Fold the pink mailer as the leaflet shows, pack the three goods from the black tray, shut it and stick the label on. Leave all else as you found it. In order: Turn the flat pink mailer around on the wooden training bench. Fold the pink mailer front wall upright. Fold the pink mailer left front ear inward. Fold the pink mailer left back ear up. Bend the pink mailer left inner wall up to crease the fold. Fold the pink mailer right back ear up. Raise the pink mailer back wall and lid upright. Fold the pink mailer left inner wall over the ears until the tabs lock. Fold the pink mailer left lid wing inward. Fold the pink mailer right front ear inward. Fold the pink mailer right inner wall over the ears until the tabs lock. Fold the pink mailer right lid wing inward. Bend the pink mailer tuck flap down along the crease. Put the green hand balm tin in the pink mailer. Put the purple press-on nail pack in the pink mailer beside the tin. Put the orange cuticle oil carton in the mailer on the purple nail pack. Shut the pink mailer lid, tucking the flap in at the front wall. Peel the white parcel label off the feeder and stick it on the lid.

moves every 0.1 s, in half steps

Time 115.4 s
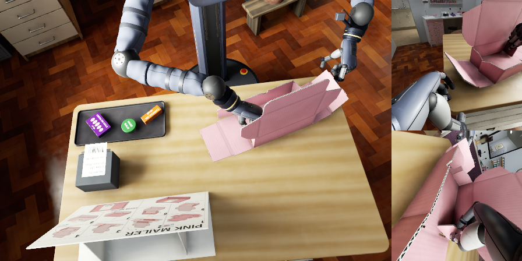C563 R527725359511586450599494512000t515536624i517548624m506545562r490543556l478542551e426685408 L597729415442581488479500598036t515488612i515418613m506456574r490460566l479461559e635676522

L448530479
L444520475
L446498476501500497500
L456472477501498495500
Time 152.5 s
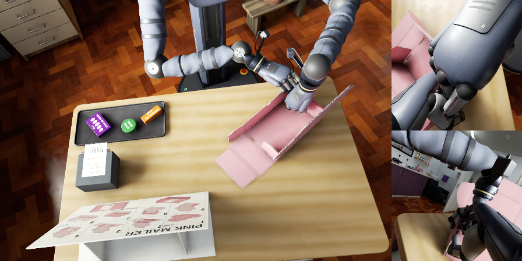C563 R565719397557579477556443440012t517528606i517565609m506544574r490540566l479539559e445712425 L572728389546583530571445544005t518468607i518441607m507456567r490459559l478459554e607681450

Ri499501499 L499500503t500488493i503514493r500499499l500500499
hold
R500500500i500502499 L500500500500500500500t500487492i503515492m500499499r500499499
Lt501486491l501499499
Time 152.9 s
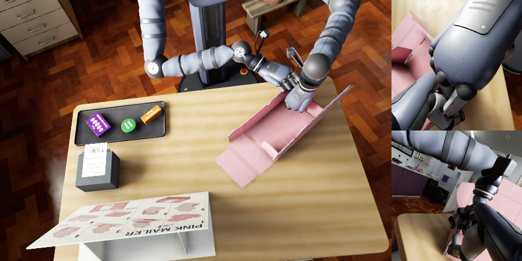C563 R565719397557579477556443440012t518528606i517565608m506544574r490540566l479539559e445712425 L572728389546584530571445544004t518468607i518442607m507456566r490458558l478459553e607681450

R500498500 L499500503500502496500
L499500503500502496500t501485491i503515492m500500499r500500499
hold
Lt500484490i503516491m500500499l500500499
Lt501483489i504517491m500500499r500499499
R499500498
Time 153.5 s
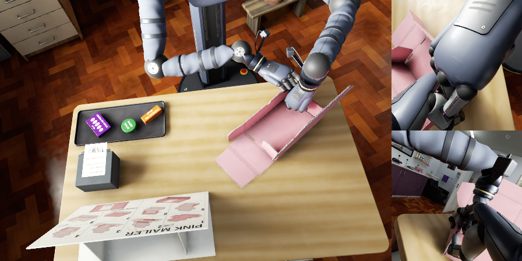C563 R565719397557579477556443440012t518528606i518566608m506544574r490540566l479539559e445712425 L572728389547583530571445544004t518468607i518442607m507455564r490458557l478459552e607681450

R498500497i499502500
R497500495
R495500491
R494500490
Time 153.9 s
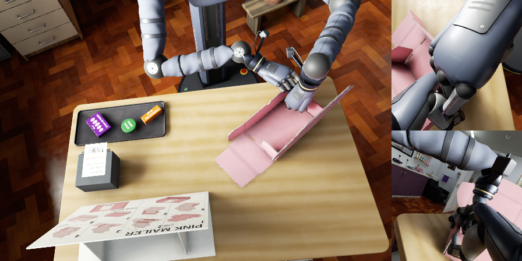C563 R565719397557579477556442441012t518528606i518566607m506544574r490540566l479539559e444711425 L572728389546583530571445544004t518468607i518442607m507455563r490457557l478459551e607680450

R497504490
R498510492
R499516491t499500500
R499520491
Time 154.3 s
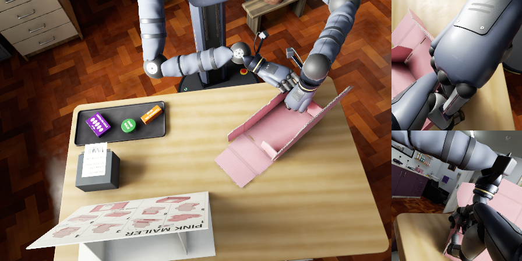C563 R565719397558578477556442441012t518528606i518566607m506544574r490540566l479539559e444712425 L572728388547583530570444544004t518468607i518442608m507455563r490457557l478459551e606681450

R498524489t498501500
R498526489i498501502
R500530488
R499534487t498500501i498500503 Lt501483487m500500499r500500499
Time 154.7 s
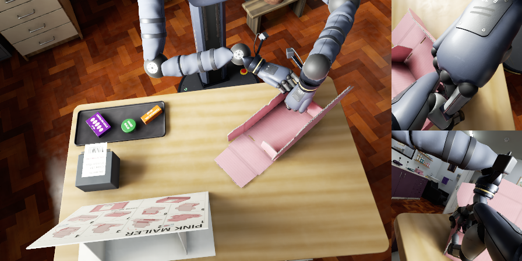C563 R565720397559577476555440442013t518528606i517567606m506544574r490540566l479539559e444713426 L572728389546583530570444544004t517468608i518442608m507455563r490457557l478459551e606681450

R501536486
R501540486i499499504
hold
hold
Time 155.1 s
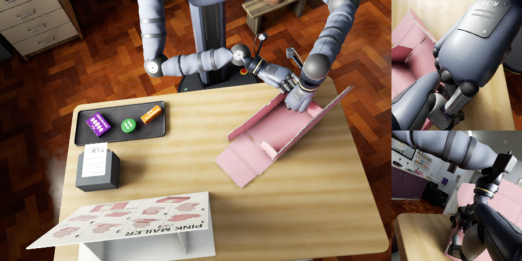C563 R566720397559577476555439443014t517527607i517568606m506544574r490540566l479539559e444713427 L572728389546583530570445545004t517468607i518441608m507455563r490457556l478459551e606681450

Ri498497505 L499500503
hold
Rt500502500i498497505
hold
R498538485i499497505
R497524488
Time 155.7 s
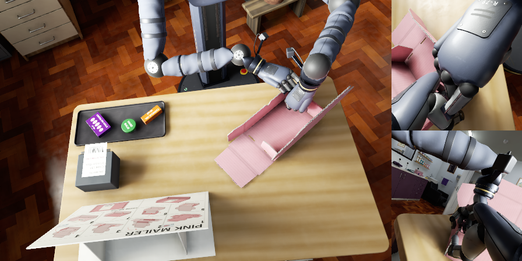C563 R566720397559577476555439442014t517527607i517567607m506544574r490540566l479539559e444713427 L572728389546583530570445545004t517467607i518441608m507455563r490457556l478459551e606681450

R495508491t501503499i499496505
R495500491
R495498491t501503499
R492500491i499500501 Lt500483487i503517491
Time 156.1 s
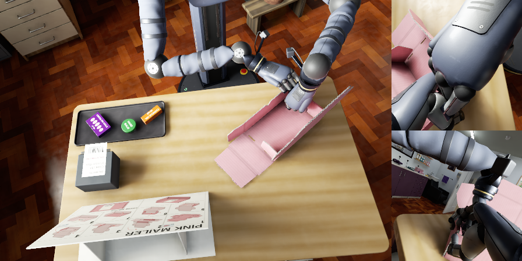C563 R565719397557579477556442441010t518528607i517563611m506544574r490540566l479539559e444712425 L572728389546584530571445545004t518467607i518441608m507455563r490457556l478459551e607681450

R492502491501502502500t500502498i499501500
R494508490m500500501
R497512490t499502499i499502499
R496518489i499502499e496498498
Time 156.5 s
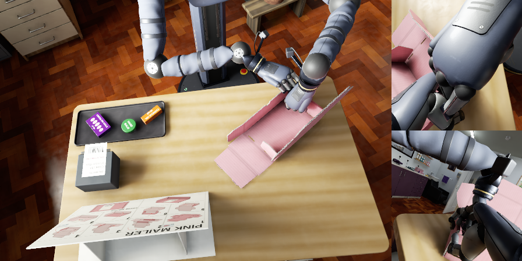C563 R565719397558578477556442441010t518529606i517565610m506544574r490540566l479539559e444712425 L572728388546583530570445545004t518467607i519441608m507455563r490457556l478459551e606681450

R496522489i499502499
R496524486t498500500i499502499
R495528484t498499501i499501499
R497530483
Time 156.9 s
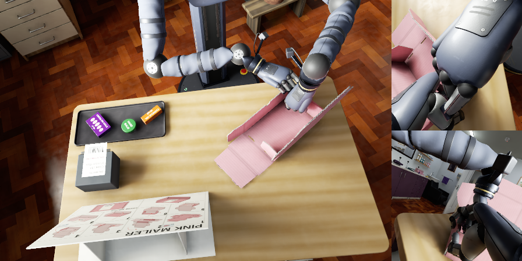C563 R565720397558578477556441442011t518530605i517567607m506544574r490540566l479539559e444712426 L572728388546583530570445545004t518467607i519441608m507455563r490457556l478459551e606681450

R497532483t498498502
R496534481i499499501
R496536481t498498502
R496536481t498498502i499498502
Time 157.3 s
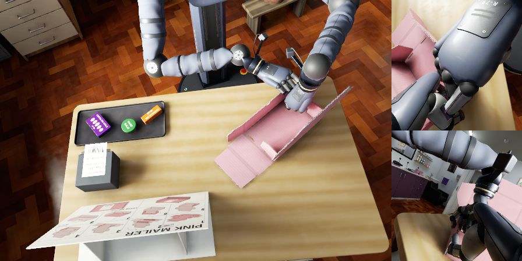C563 R565721397559577476555440443013t518528606i518568606m506544574r490540566l479539559e444713427 L572728388546584530570445545004t518467607i519441608m507455563r490457556l478459551e606681450

Ri499497503
Rt498499501
Ri499496504
Rt498501500
R494536482i498496504
R494534482i498496504
R497520490t498502499
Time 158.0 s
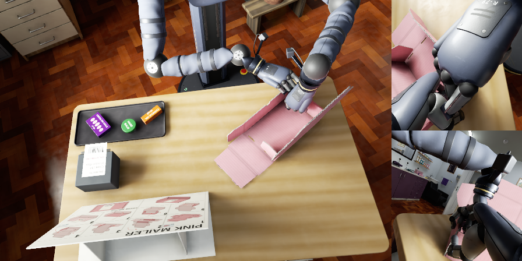C563 R565720397559577476555439443014t517526608i517567607m506544574r490540566l479539559e444713427 L572728388546584530570445545004t518467607i519441608m507455563r490457556l478459551e606681450

R498504497507504508500i498496504
R497500499504508507500t499503498 L500500504503500498500
R496498500501514509500i499498502 L501500506507498500500
R495496499496518509500 L502500503508498502500t500483486i502517492
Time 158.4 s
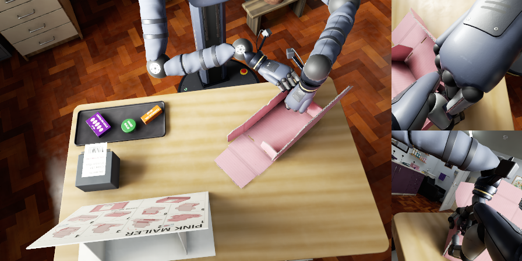C563 R565719397553580472553442438012t516527606i517564611m506544574r490540566l479539559e446714427 L572728389544583533570445545004t518467607i519441608m507455563r490457556l478459551e606681450

R494494497495516507500t500503499i499499500 L502500503509496504500
R493498495497510506500i499500499 L504502502509496504500
R494502494i499500498 L504504502510496501500
Rt499502499i499500498
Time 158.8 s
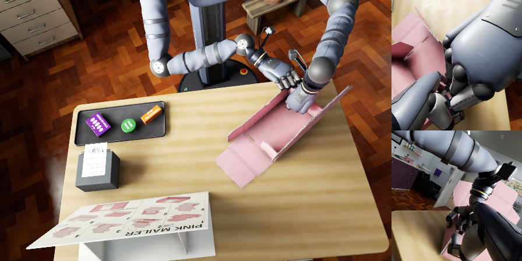C563 R564718397549581467552443436011t518528607i517565610m506544574r490540566l479539559e449715428 L572728389540583539571445545004t518467607i519441608m507455563r490457556l478459551e605681449

R496502493i499500498
Ri500501498 L504502502503500498500
Rt497501499
Rt496499500i499503500
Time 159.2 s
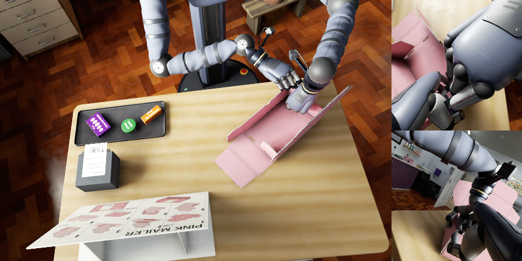C563 R564718396549581467552443436011t519529606i517565607m506544574r490540566l479539559e449715428 L572727389540583539570445545004t518467607i519441608m507455563r490457556l478459551e605681449

R495502499502492499500t496497500i500503500e482486485 L501504502
R491504501506482499500t495497500e467476475
R490504503508484502500t495493502i499504500e474480478
R492502507509492504500t499496500i499503500e489488485 L499502498
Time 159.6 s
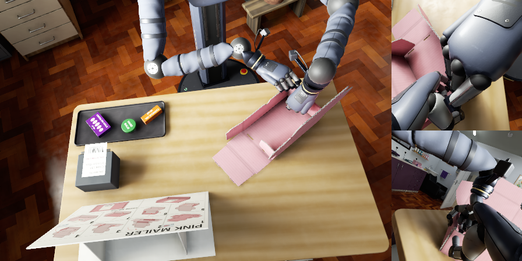C563 R562719397551582475558446439018t514524607i517570608m506544574r490540566l479539559e445711425 L572728389540583539570445545004t518467607i519441608m507455563r490457556l478459551e605681449

R495500507507498505500t501494500i499506500
R497500506506500506500t502498499i499503500
R494500506507500508500t500494500i499506500
R493500504507500508500t500496501
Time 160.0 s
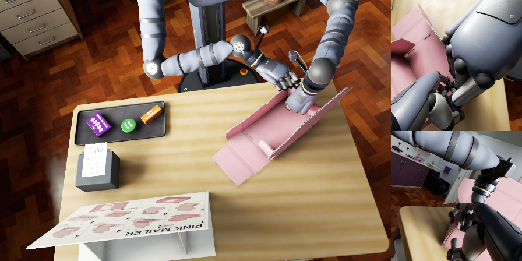C563 R561719399547586480560452436026t515519607i516575608m506544574r490540566l479539559e445710423 L572728389540583539570445545003t518467607i519441608m507455563r490457556l478459551e605681449

hold
Rt501499500
hold
hold
R497508499
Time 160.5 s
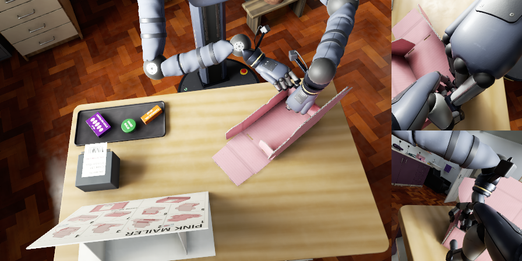C563 R561719399546587480561453436029t516517607i516577608m506544574r490540566l479539559e445709422 L572728389540583539570445545003t518467607i519441608m507455563r490457556l478459551e605681449

R496514498
R498516497 L498502501
R500516496
R500520496
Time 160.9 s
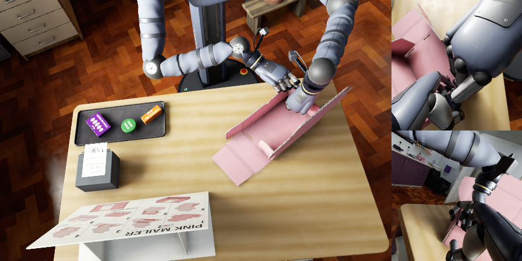C563 R561721398547586480560452436029t516517607i516578606m506544574r490540566l479539559e444710423 L572728389540583539570445545004t518467607i519441608m507455563r490457556l478459551e605681449

R500524496
R499528494 Lt499483486
R499532494i500499503
R499536494505502504500
